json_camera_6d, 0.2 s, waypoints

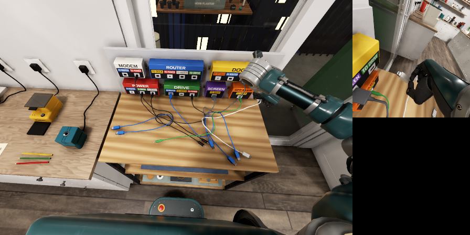R 375 -79 635, 9 32 94, 98 14 -14, 0, tips 17 37 106, 19 52 108, 7 45 62, -10 43 56, -22 42 51. Base. Head 3 57. Camera 665, 0 -54 -84
{"arm": {"position": [0.375, -0.079, 0.635], "rotation": [0.176, -0.937, 0.301, 0.980, 0.140, -0.139], "gripper": 0.000, "thumb": [0.017, 0.037, 0.106], "index": [0.019, 0.052, 0.108], "middle": [0.007, 0.045, 0.062], "ring": [-0.010, 0.043, 0.056], "little": [-0.022, 0.042, 0.051]}, "base": [0.000, 0.000, 0.000], "head": [0.050, 1.001]}

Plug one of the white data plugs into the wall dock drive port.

{"arm": {"position": [0.376, -0.090, 0.643], "rotation": [0.185, -0.936, 0.299, 0.979, 0.148, -0.142], "gripper": 0.000, "thumb": [0.018, 0.046, 0.102], "index": [0.021, 0.044, 0.104], "middle": [0.007, 0.045, 0.063], "ring": [-0.010, 0.043, 0.056], "little": [-0.021, 0.042, 0.051]}, "base": [0.000, 0.000, 0.000], "head": [0.048, 1.000]}
